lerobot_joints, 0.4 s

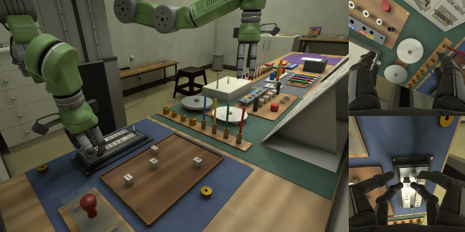R joints 0 -30 45 88 131 142 -60, 356 -168 853, -11 11 -99, -99 -12 9, 46, tips 18 -31 131, 18 31 130, -18 15 149, -18 -16 149. L joints 23 -15 80 48 118 150 -140, 466 364 996, 0 0 -100, 57 -82 0, 126, tips 18 74 147, 18 -74 147, -18 -74 147, -18 74 147. Torso joints 774. Base. Camera 842 -270 1172, -69 57 -45, 65 76 -3
{"right_j1.pos": -0.2, "right_j2.pos": -29.8, "right_j3.pos": 45.4, "right_j4.pos": 88.5, "right_j5.pos": 131.2, "right_j6.pos": 142.3, "right_j7.pos": -59.9, "right_grip.pos": 36, "right_thumb_x.pos": 18.4, "right_thumb_y.pos": -31.1, "right_thumb_z.pos": 131.0, "right_index_x.pos": 18.4, "right_index_y.pos": 30.6, "right_index_z.pos": 130.2, "right_middle_x.pos": -18.4, "right_middle_y.pos": 15.3, "right_middle_z.pos": 148.8, "right_ring_x.pos": -18.4, "right_ring_y.pos": -16.0, "right_ring_z.pos": 148.9, "left_j1.pos": 23.3, "left_j2.pos": -15.1, "left_j3.pos": 80.1, "left_j4.pos": 48.4, "left_j5.pos": 118.5, "left_j6.pos": 149.6, "left_j7.pos": -139.8, "left_grip.pos": 100, "left_thumb_x.pos": 18.4, "left_thumb_y.pos": 74.0, "left_thumb_z.pos": 146.6, "left_index_x.pos": 18.4, "left_index_y.pos": -74.1, "left_index_z.pos": 146.5, "left_middle_x.pos": -18.4, "left_middle_y.pos": -74.1, "left_middle_z.pos": 146.5, "left_ring_x.pos": -18.4, "left_ring_y.pos": 74.1, "left_ring_z.pos": 146.5, "t1.pos": 774.1, "forward.pos": 0.0, "left.pos": 0.0, "turn_left.pos": 0.0}

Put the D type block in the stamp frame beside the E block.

{"right_j1.pos": -2.0, "right_j2.pos": -30.3, "right_j3.pos": 43.0, "right_j4.pos": 91.7, "right_j5.pos": 132.4, "right_j6.pos": 138.0, "right_j7.pos": -55.5, "right_grip.pos": 36, "right_thumb_x.pos": 18.4, "right_thumb_y.pos": -30.9, "right_thumb_z.pos": 130.4, "right_index_x.pos": 18.4, "right_index_y.pos": 30.9, "right_index_z.pos": 130.0, "right_middle_x.pos": -18.4, "right_middle_y.pos": 8.5, "right_middle_z.pos": 146.8, "right_ring_x.pos": -18.4, "right_ring_y.pos": -9.4, "right_ring_z.pos": 146.8, "left_j1.pos": 23.3, "left_j2.pos": -15.1, "left_j3.pos": 80.2, "left_j4.pos": 48.4, "left_j5.pos": 118.5, "left_j6.pos": 149.6, "left_j7.pos": -139.8, "left_grip.pos": 100, "left_thumb_x.pos": 18.4, "left_thumb_y.pos": 74.0, "left_thumb_z.pos": 146.6, "left_index_x.pos": 18.4, "left_index_y.pos": -74.1, "left_index_z.pos": 146.5, "left_middle_x.pos": -18.4, "left_middle_y.pos": -74.1, "left_middle_z.pos": 146.5, "left_ring_x.pos": -18.4, "left_ring_y.pos": 74.1, "left_ring_z.pos": 146.5, "t1.pos": 774.1, "forward.pos": 0.1, "left.pos": -0.1, "turn_left.pos": 0.0}
